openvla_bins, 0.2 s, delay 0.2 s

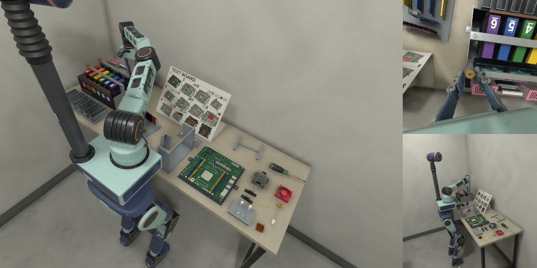R -421 -366 1403, -11 67 73, -97 -22 6, 30. Base. Camera 1009, 11 -67 -73

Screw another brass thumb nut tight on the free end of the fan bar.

128 128 128 128 128 128 30 128 128 128
